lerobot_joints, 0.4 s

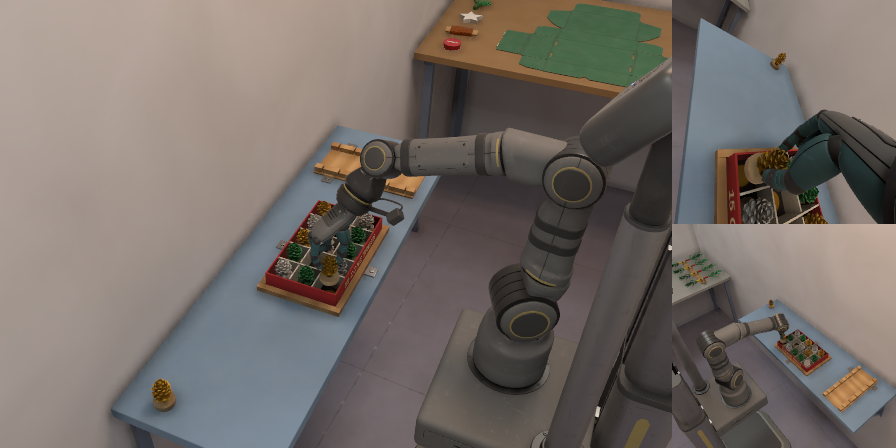R joints -24 -15 -28 123 28 49 -64, 400 47 93, 0 0 -100, 70 71 0, 13, tips 13 21 104, 13 56 106, 6 38 53. Torso joints 420. Base. Camera 13 876 966, 31 -69 -65, -91 -41 0
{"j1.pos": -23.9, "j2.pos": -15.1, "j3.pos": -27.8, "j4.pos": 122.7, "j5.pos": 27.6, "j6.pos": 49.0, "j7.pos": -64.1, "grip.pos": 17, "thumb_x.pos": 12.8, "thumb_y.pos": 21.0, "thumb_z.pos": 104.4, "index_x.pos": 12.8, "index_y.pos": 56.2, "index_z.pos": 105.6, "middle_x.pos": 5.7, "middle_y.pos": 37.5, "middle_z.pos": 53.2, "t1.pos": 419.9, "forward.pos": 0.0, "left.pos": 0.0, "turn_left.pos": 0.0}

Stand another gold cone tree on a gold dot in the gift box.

{"j1.pos": -24.6, "j2.pos": -13.4, "j3.pos": -29.3, "j4.pos": 125.6, "j5.pos": 30.5, "j6.pos": 45.7, "j7.pos": -68.2, "grip.pos": 0, "thumb_x.pos": 13.6, "thumb_y.pos": 33.4, "thumb_z.pos": 101.6, "index_x.pos": 14.4, "index_y.pos": 44.1, "index_z.pos": 102.5, "middle_x.pos": 5.7, "middle_y.pos": 37.5, "middle_z.pos": 53.1, "t1.pos": 419.9, "forward.pos": 0.1, "left.pos": 0.0, "turn_left.pos": 0.0}
